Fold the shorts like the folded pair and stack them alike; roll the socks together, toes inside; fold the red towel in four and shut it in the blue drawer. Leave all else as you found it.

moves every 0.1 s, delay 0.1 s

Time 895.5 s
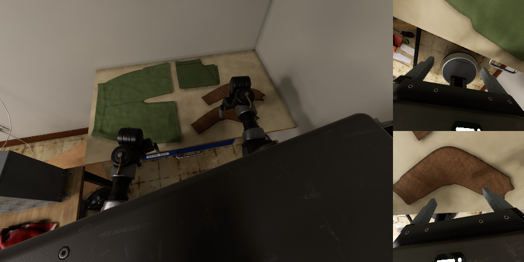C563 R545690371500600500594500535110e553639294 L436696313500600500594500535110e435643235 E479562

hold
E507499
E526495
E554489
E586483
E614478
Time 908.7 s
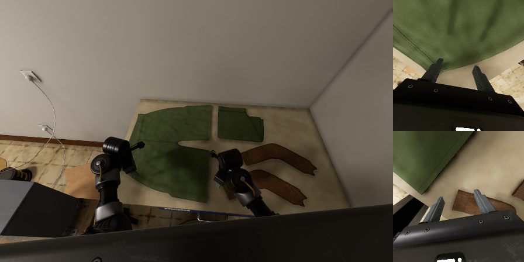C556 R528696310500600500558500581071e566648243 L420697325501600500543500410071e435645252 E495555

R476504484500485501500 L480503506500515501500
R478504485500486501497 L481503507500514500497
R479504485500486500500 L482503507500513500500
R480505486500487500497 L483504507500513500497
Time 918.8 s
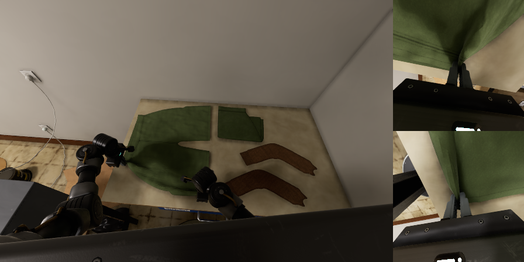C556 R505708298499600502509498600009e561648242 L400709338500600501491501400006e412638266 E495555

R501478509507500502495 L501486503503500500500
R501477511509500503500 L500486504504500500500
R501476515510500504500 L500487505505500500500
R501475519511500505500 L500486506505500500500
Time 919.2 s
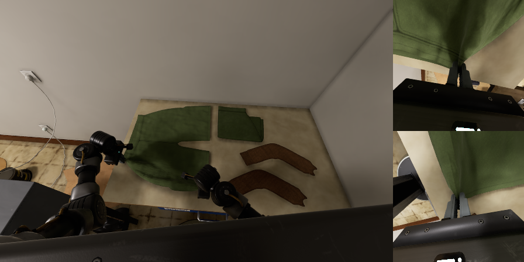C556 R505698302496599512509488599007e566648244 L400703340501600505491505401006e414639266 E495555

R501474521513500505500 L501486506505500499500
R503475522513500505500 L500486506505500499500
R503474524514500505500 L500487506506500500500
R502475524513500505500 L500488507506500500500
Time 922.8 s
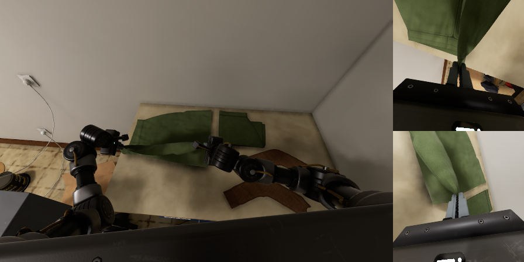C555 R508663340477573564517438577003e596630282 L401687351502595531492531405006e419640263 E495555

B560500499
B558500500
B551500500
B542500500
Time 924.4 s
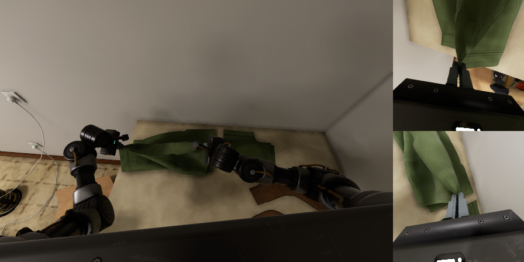C556 R508663339477573564517439577003e596630284 L401687351503595531492531405006e419640265 E495555

R503507516498501497500 L502503503498500500500
R505510518497501497500 L502504503498500500500
R506509520497501497500 L502504502498500501500
R507512520496501496500 L503504503498500501500
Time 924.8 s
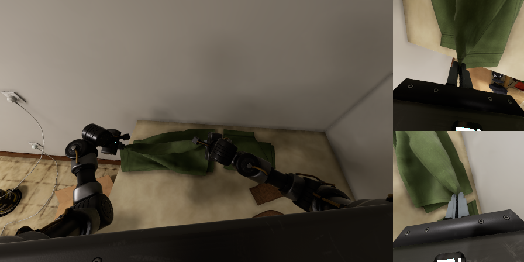C556 R510667345480577561515441579003e590636276 L402688351502596528492528404006e418640265 E495555

R507512522497501495500 L504505504497500500500
R507515523496501495500 L504506505497500500500
R507516525495501496500 L504507505497500500500
R507517525495501495500 L504507505497500500500
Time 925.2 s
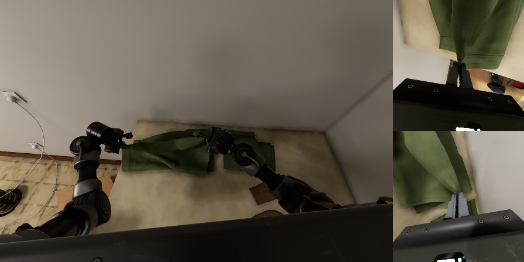C556 R513672354486581557513445582003e580640273 L404691353502597524492525403006e416638268 E495555

R507517524495501495500 L505507505497500500500
R507518524495501495500 L505508506496500500500
R507520523494501495500 L506509506496500500500
R507520523494501495500 L506508506496500501500
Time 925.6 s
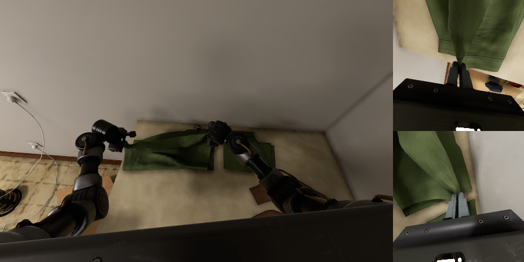C556 R515680364492586550510451586003e571640278 L406694356502598519492519402006e415636272 E495555

R506521521494501496500 L505509505496500501500
R506519518494501496500 L504508506497500500500
R506518517494501496500 L504508505497500500500
R505518516495501497500 L505507505497500500500
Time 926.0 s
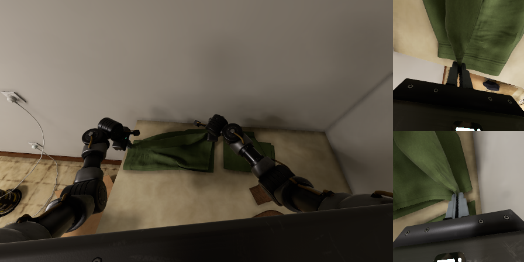C556 R518689373497591542509458590003e565636286 L408698358501599514492514401006e414633276 E495555

R505518515495501497500 L504507505497500501500
R504516513496501497500 L504507506497500500500
R504514512496501497500 L504507505497500500500
R503509507
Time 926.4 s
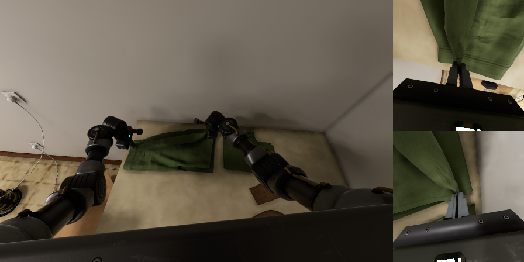C556 R520696379502593536508464593003e560631294 L410701360501600510492510401006e413630281 E495555

hold
hold
hold
hold
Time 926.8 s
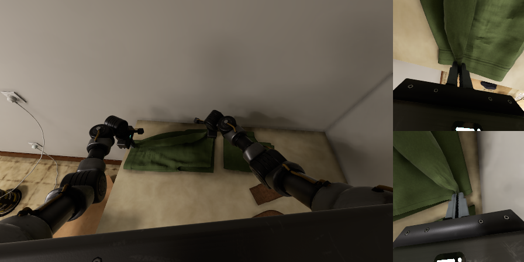C556 R520698380502594534508465593003e558629297 L410701361501600509492509401006e413629283 E495555

hold
hold
hold
hold
hold
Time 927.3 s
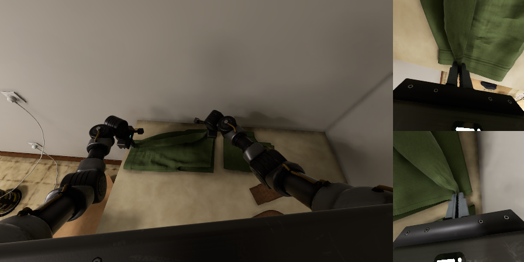C556 R520698380502594534508465593003e558629297 L410702361501600509492509401006e413629283 E495555

R503504500498500499500 L499502501498500501500
R506509501496500500500 L498504502495500501500
R507512501495500500500 L497505503493500500500
R508513501495500500500 L497506503493500500500
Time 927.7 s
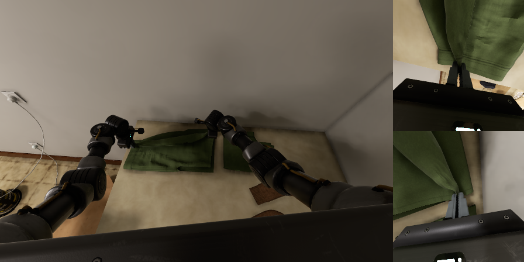C556 R521700380502595531508469595003e556627299 L410703361500600505491505400006e413625288 E495555

R509512501495500500500 L497505502493500501500
R508509501496501500500 L496504501494500501500
R506506500497501499500 L496502500496500501500
hold
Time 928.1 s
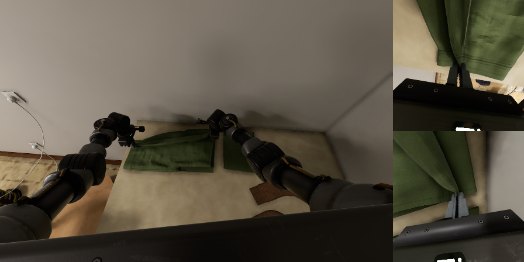C556 R523705380501597525508475596003e554624302 L409705362500600496491496400006e414617296 E495555

hold
hold
hold
R503500502501500499513 L499499501501500501512
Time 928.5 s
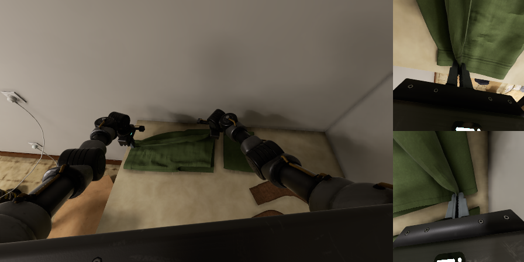C556 R524705381501597524508476597003e554624303 L409705362500600495491495400006e414617297 E495555

R502498504502500499535 L499498504502500501536
R502497506502501499500 L499497505502500500500
R498496506503500499540 L502496506503500500538
R498497506503500499527 L502496506503500500500
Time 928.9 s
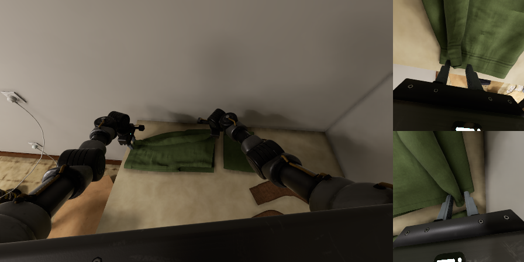C556 R524704383502596527508473596035e554623303 L409704364500600497492497400043e413617296 E495555

R498497504 L501497505502500500500
R499498503501500500500
hold
L501500500
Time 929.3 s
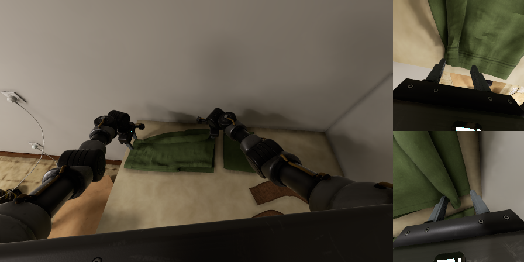C556 R524703384503596529508471595055e554623303 L409703366500600500492500400060e414618296 E495555

R500499500
hold
R500501500501500500497 L500500503503500500497
R499504500502500500497 L501501508507500499500
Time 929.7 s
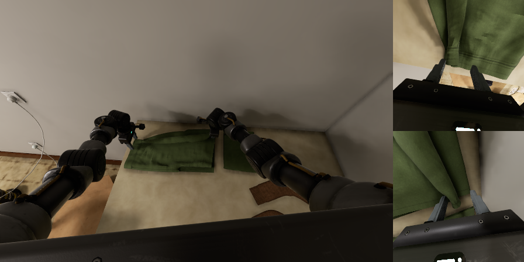C556 R523703384503596529508471595055e554623303 L409703366500600500492500400060e414618296 E495555

R498506500502500500500 L503501511510500499494
R498506500502500500500 L504500513511500499500
R498505501503500500495 L506501514512500499496
R498505501503500500500 L507500515514500499500
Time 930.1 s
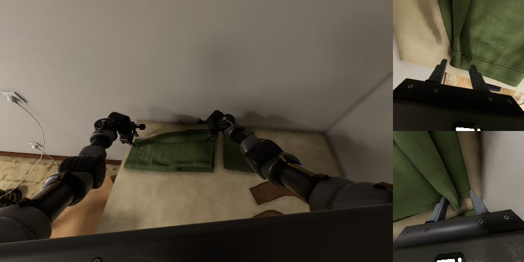C556 R523705384503595532508468594047e554623303 L411703371501599514492514401050e413621292 E495555

R497505504504500500487 L510500515515499498494
R498503508505500500500 L513498516515497498500
R497502513507500499485 L518497517516496497494
R498502517508500499500 L521497517516496497500
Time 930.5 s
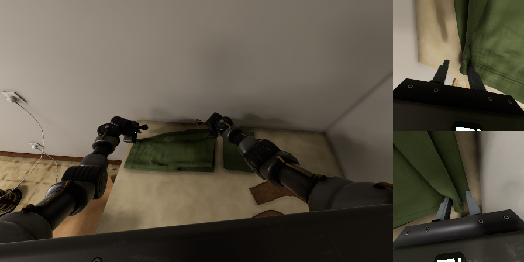C556 R522707387503592538508462592027e552623303 L415703377503594534495535406038e414627286 E495555

R497501515508501500492 L520496514515495496497
R498499509507503501500 L517495509512494496500
R497494504506504502500 L515492503508492495500
R497488499505505502500 L512487500505491494500
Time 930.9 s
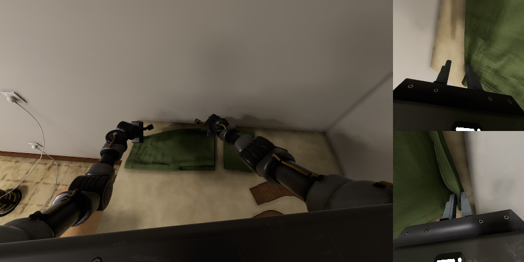C556 R521706392504588548511452587012e549622304 L424701382505585553506552415035e419633279 E495555

R495483496504506503500 L510483498503491494500
R494481494504506503500 L508482496502491494500e512509487
R494479493504506503500 L507481495502492495500
R494478491503505503500 L506481493501492495500
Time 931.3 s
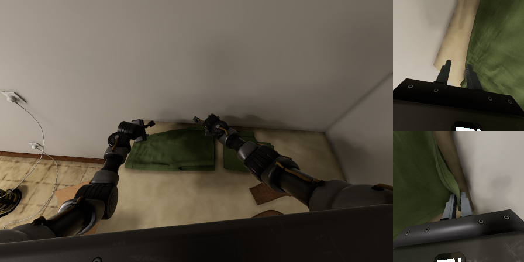C556 R518699390505585553520448583012e554628298 L427693381505582557522554419035e423637273 E495555

R496482493502504502500 L504484494501495496500
R497491496 L502492497
L500499499500499500500
hold
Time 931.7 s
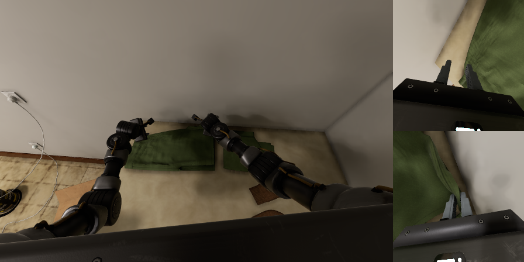C556 R517694388505584554524446581012e556630296 L428689379505582557527554421035e424638271 E495555

hold
hold
hold
R502505499499498500500 L504499494499497498504
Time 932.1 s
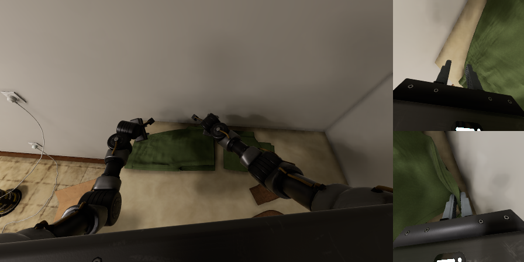C556 R517694388505584554524447581012e556630295 L428689379504582557528554421035e424638270 E495555

R503511499497496499500 L507500489498494496509
R504514498495495498500 L509500486498492494500
R503513497495495497500 L510500485498491494505
R503511497494495497500 L511500484497490494500
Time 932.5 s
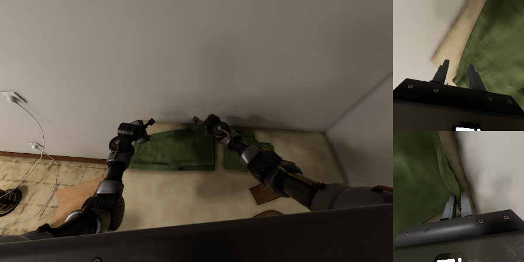C556 R518699387504586550519450585012e556629296 L431689375505583556538550422049e427640267 E495555

R502508496494495498513 L511500483497490494500
R501504496496496498500 L512500482497489493500
R500502496498497499530 L513501480497488493505
R500499496 L513500479497488493500
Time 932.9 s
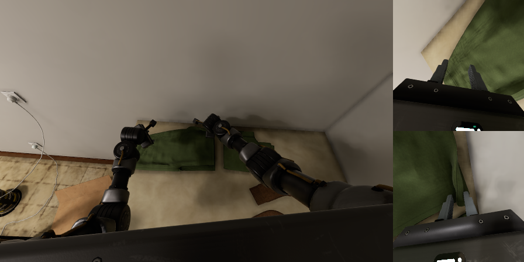C556 R519702386504589545512455589032e555628298 L436689367504585553554543427054e432642261 E495555

R500499495499500500516 L513500478497488492500
R499498495500502501500 L513500479497487492500
R498497495500505502500 L514500480497487493500
R496494495501509504500 L515501481497488494500
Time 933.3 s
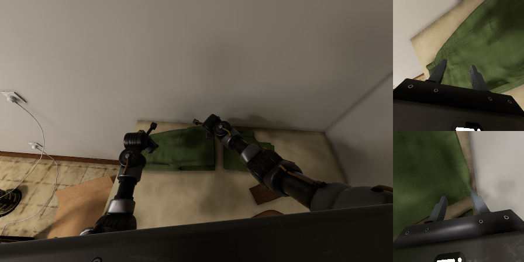C556 R519701384503590544513456589055e555629297 L441689359504587550571533437054e438645254 E495555

R493491495502512506500 L515502481497488494500
R490490494502512506500 L514503483496489495500
R489488493502512506500 L513503484496490495500
R487487494502511506500 L512504486497490495500
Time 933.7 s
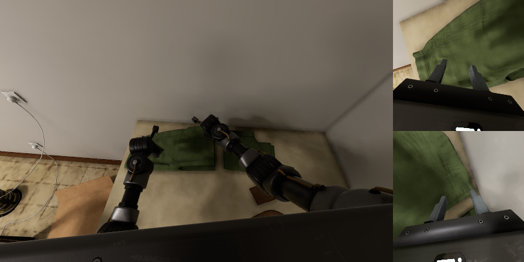C556 R515697382504589545530456584055e555631294 L447690351503589546582524449054e440646249 E495555

R487487493501510505500 L512504487497491495500
R487486494501510504500 L511503488497492496500
R488487494501509504500 L510503489498493497500
R492492496501505503500 L506502493499495498500
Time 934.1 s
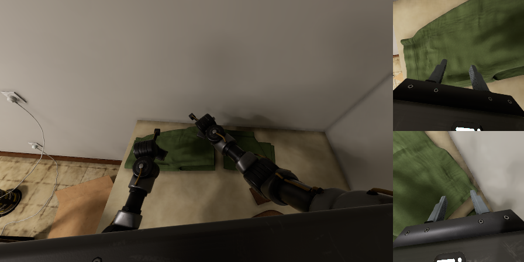C556 R509691379504588547547457577055e552633290 L452692345503590543590516460054e441646245 E495555

Le505500500
hold
R500501501
hold
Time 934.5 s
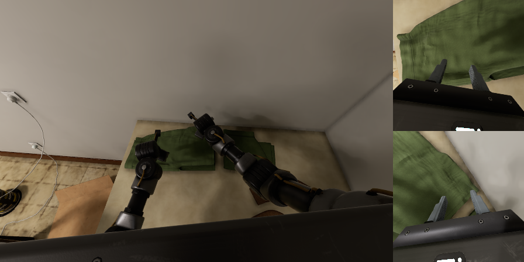C556 R509690378504588547549457576055e552633290 L453692344503590543591515461054e443646245 E495555

L500500500
B500500504
B500500517
B500500535
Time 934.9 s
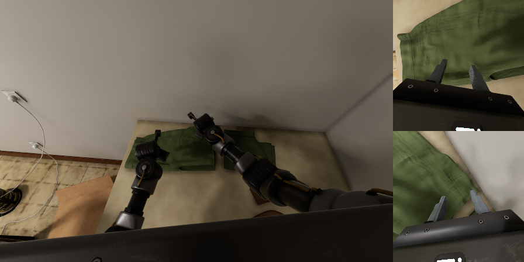C556 R509690379504588547549457576055e552633290 L453692345503590543591515461054e443646245 E495555

R498500500 L498500500 B500500551
B500500561
R497499499 L497500499 B500500565
B500500563
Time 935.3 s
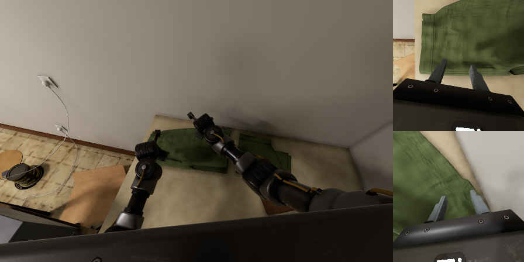C556 R508690379504588547549457576055e554633289 L453692344503590543591515461054e443646246 E495555

B500500555
B500500542
R502500501 L502500500 B500500525
R502500501 L502500501
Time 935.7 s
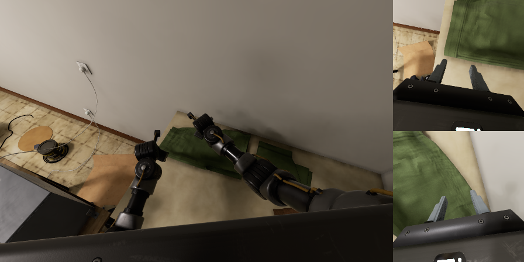C556 R508690379504588547549457576055e552633290 L453692344503590543591515461054e443646246 E495555

R503500500
hold
hold
hold
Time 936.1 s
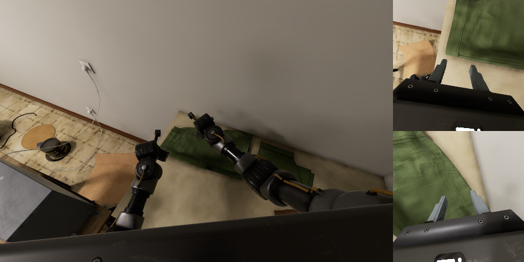C556 R509690379504588547549457576055e552633290 L453692345503590543591515461054e442646245 E495555

hold
R502501501500504501500 L505501499499500500500
R504502501500508503500 L512502498
R505503502500510504500 L515502498498500500500
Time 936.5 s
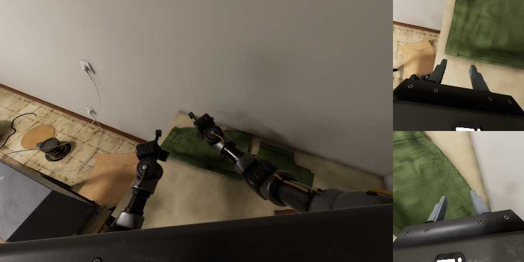C556 R510691379505588547554458573055e552633290 L455692344503591542591515461054e443646246 E495555

R505503501499511504500 L515502498498500499500
R505503502499512504500 L515503498498500499500
R505503502500512504500 L516504498498500499503
R506504502500512504500 L517503498498500500500
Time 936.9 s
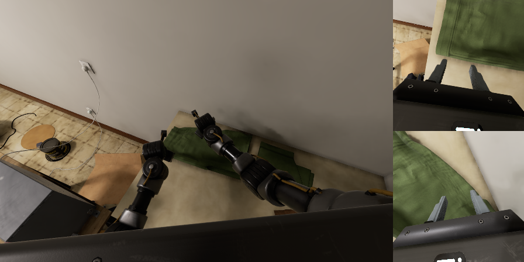C556 R511692380507589545566462565055e550633290 L461693343504592540591513461054e444646247 E495555

R506504502499513504500 L518503498497500500500
R507504502499514505500 L519503497497500499500
R507503502500515505503 L520503497497500499500
R507504502500515505500 L521504497497500499500
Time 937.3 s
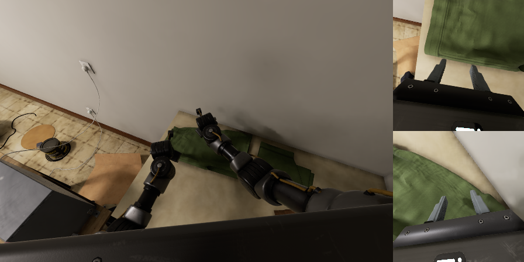C556 R514694380509590543579467551055e547632290 L468695342505593536591511461057e445645249 E495555

R506504503500515506500 L522504497497500499500e503498507
R507505502499516506500 L522504497497500499500e500498507
R507504502499516505500 L520504497e499498507
R504502501500510503500 L513502498498500499500e497499505
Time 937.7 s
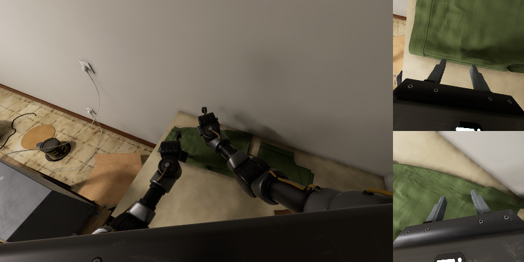C556 R517696381511591540591475532058e544631291 L477696341505595532591508460057e447644252 E495555

R502501500 Le491501504
L500500500e487501503
R500500500500501500500 L502500499e488501503
R503502501499507502500 L509501499499500500500e496499505
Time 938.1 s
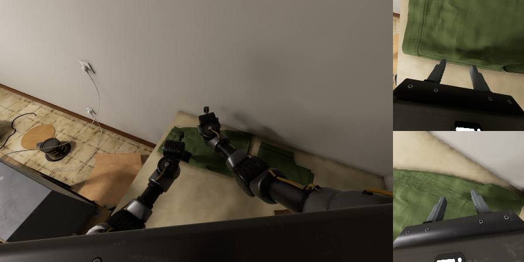C556 R518696381512591539594476526058e543630292 L480697341506595531592507460057e443644254 E495555

R506504502499513505500 L517503498498500499500e506497506
R507504503500515506500 L522504497497500499500e512496506
R507504502500515505500 L522504497497500499500
R504503501499510503500 L514502498e504498506
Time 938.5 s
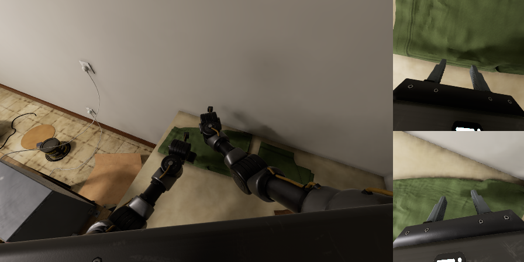C556 R520698382513592536598484507058e540628293 L488698340506596527592505460057e446643257 E495555

Le493499506
R499500500 L499500500e488500506
Le489499506
R501500499500500500500 L501500500500500500503e491499507
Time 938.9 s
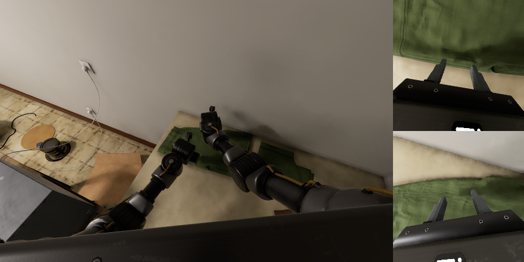C556 R521698383513593535599485504058e540627294 L489699340506596527592505460057e444642259 E495555

R503501500500505502500 L508501499499500500500e499498506
R505503501500511504500 L515503497498500499500e508497506
R506503503500514505500 L519503497497500499500
R506504502500513505500 L518503497497499499500
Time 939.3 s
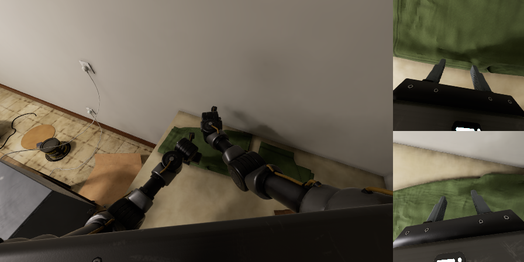C556 R522699383513593534599488494058e539627295 L493699339507596525592504461060e442642262 E495555

R504502501500508503500 L512502499
R501501500500504501500 L505501499e498498507
Le492498510
Le492497510
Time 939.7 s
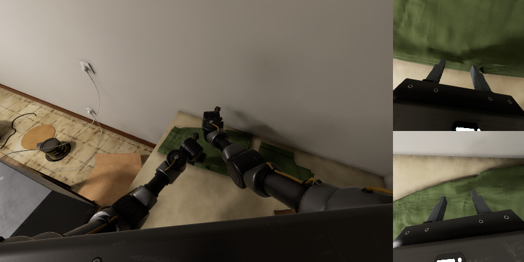C556 R523700383513594532598492483058e537625296 L497700338507597524592503461060e445640264 E495555

R501501501499503501500 L504501499499501500500
R504502501499508503500 L512502499498500499500e506496508
R506503502500511504500 L517502498498500499500e510495509
R505503501500511504500 L515502498498500500500e509495508
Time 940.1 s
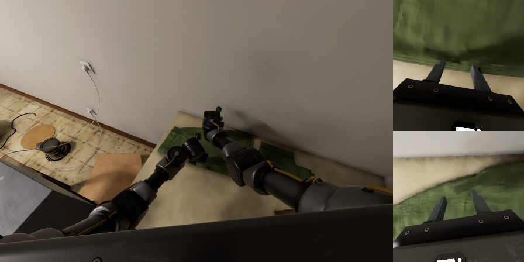C556 R524700384513594531597494476058e537624297 L500701338508597522592502461060e445639268 E495555

R503501501500508503500 L510501498e506495507
R501501500 L504501499e500496508
R500500500500501500503 Le497497508
R501501500500503501500 L504501500499500499500
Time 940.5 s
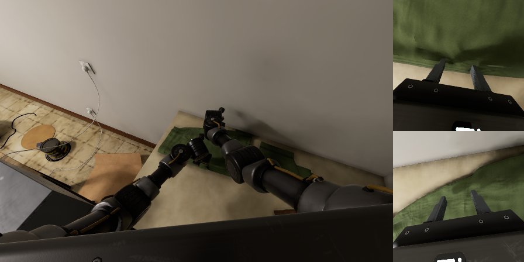C556 R525701384513595530594498467058e536623299 L503701337508597521592501461060e447637271 E495555

R503502501500506502500 L509501499498500499500
R503502501500506502500 L509501498
hold
hold
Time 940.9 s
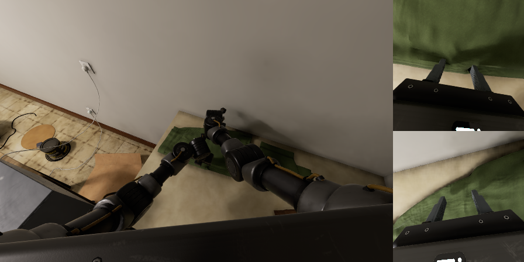C556 R526702384512595529592500461061e536622300 L506702337508598519592500461060e448636273 E495555

hold
L500500500
hold
R501500500
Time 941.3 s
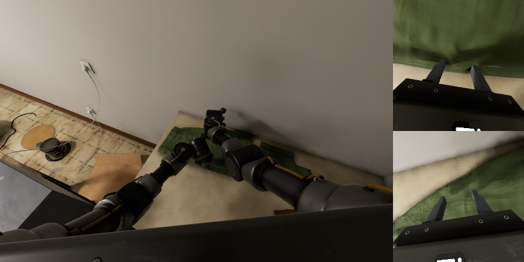C556 R526702384513595529592500461061e536622300 L506702337508598519592500461060e449636273 E495555

hold
hold
R500504501499500501500 L499504499499500501500
R500509501 L499509499498500501500e501495508
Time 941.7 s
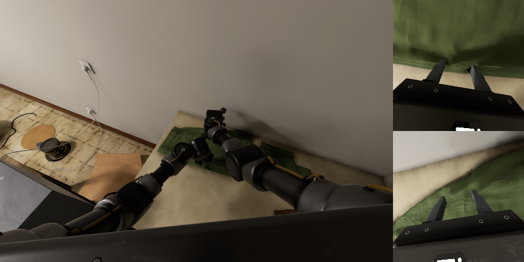C556 R526702384512595529592500461061e536622300 L506702337508598519592500461060e449636273 E495555

R500513502498500501500 L499513499497500501500e502493511
R498514503 L498514499496500501500e504493510
R495511506500499501500e504478523 L499514499496500501500e505494508
R498510501499500501500e509482519 L498511499e504495508
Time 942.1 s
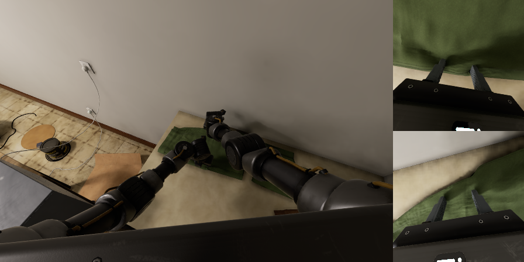C556 R526707385511596527592500461061e536616306 L506708336507599514592500461060e450634276 E495555

R504507497498501500500e508489512 L499506499499500501500
R504504497498501500497
R502504498499500500500 L499503499
Re502501499
